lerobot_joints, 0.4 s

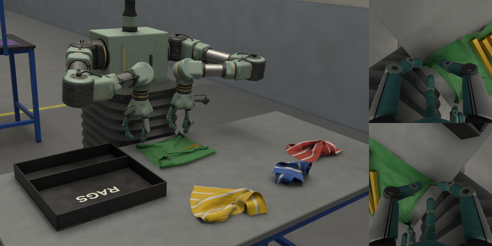R joints 85 30 -92 143 -129 109 78, 282 -107 52, -4 0 -100, -100 -1 4, 37, tips 0 -27 147, 23 13 147, -23 13 147. L joints 85 26 -93 142 -128 109 81, 276 93 48, -6 2 -100, 100 0 -6, 38, tips 0 27 147, 23 -13 147, -23 -13 146. Torso joints 344. Base. Camera 1580 -873 655, -75 56 -34, 59 81 4
{"right_j1.pos": 85.1, "right_j2.pos": 30.2, "right_j3.pos": -92.0, "right_j4.pos": 143.2, "right_j5.pos": -129.2, "right_j6.pos": 109.3, "right_j7.pos": 77.5, "right_grip.pos": 26, "right_thumb_x.pos": 0.0, "right_thumb_y.pos": -26.7, "right_thumb_z.pos": 146.7, "right_index_x.pos": 22.9, "right_index_y.pos": 13.4, "right_index_z.pos": 146.9, "right_middle_x.pos": -23.0, "right_middle_y.pos": 13.3, "right_middle_z.pos": 146.5, "left_j1.pos": 85.0, "left_j2.pos": 26.5, "left_j3.pos": -92.8, "left_j4.pos": 141.9, "left_j5.pos": -128.3, "left_j6.pos": 109.1, "left_j7.pos": 80.6, "left_grip.pos": 26, "left_thumb_x.pos": 0.0, "left_thumb_y.pos": 27.0, "left_thumb_z.pos": 146.9, "left_index_x.pos": 23.3, "left_index_y.pos": -13.1, "left_index_z.pos": 146.9, "left_middle_x.pos": -23.1, "left_middle_y.pos": -13.5, "left_middle_z.pos": 146.4, "t1.pos": 344.3, "forward.pos": 0.0, "left.pos": 0.0, "turn_left.pos": 0.0}

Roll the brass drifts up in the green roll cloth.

{"right_j1.pos": 82.5, "right_j2.pos": 30.2, "right_j3.pos": -94.6, "right_j4.pos": 142.2, "right_j5.pos": -132.5, "right_j6.pos": 108.0, "right_j7.pos": 77.3, "right_grip.pos": 25, "right_thumb_x.pos": 0.0, "right_thumb_y.pos": -26.1, "right_thumb_z.pos": 146.7, "right_index_x.pos": 21.8, "right_index_y.pos": 12.4, "right_index_z.pos": 146.9, "right_middle_x.pos": -23.1, "right_middle_y.pos": 12.9, "right_middle_z.pos": 146.7, "left_j1.pos": 82.6, "left_j2.pos": 25.9, "left_j3.pos": -95.3, "left_j4.pos": 142.3, "left_j5.pos": -132.6, "left_j6.pos": 108.1, "left_j7.pos": 82.2, "left_grip.pos": 25, "left_thumb_x.pos": 0.0, "left_thumb_y.pos": 25.7, "left_thumb_z.pos": 146.9, "left_index_x.pos": 22.8, "left_index_y.pos": -13.0, "left_index_z.pos": 147.0, "left_middle_x.pos": -22.5, "left_middle_y.pos": -12.8, "left_middle_z.pos": 146.4, "t1.pos": 344.3, "forward.pos": 0.2, "left.pos": 0.0, "turn_left.pos": 0.0}
